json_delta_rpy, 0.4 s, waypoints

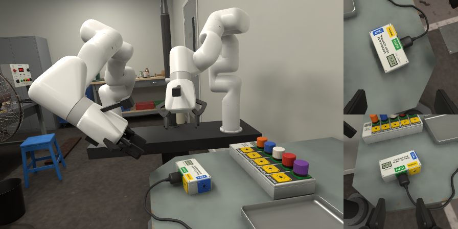R 640 -130 129, -3 76 -65, 99 -7 -13, 43. L 523 8 138, 49 -8 -87, -20 -98 -3, 89. Camera 1152 -42 337, -97 3 -25, 5 100 -7

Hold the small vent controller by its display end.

{"right": {"position": {"x": 23.5, "y": 27.3, "z": -56.7}, "rotation": {"roll": 10.2, "pitch": -8.2, "yaw": 15.9}}, "left": {"position": {"x": 34.0, "y": -10.9, "z": -59.9}, "rotation": {"roll": -2.6, "pitch": -5.7, "yaw": 25.0}}}
